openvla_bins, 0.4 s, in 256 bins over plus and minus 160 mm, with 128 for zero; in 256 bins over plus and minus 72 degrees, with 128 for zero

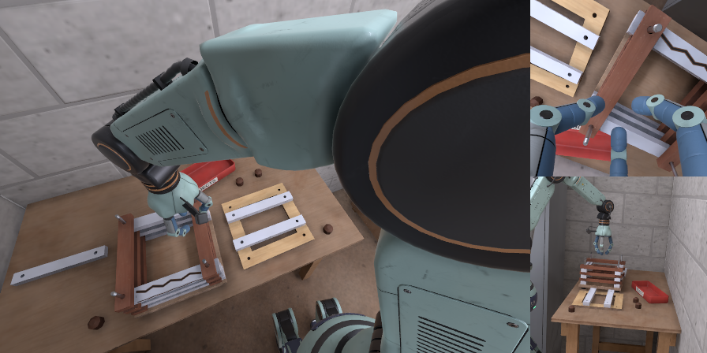R -178 97 507, 2 59 80, -94 29 -19, 33, tips 0 -25 147, 21 12 147, -21 13 146. Base. Head -13 53. Camera 681, 0 -61 -80

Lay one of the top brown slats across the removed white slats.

128 131 131 128 128 128 135 128 110 127 145 137 128 113 137 128 128 128 128 128 128
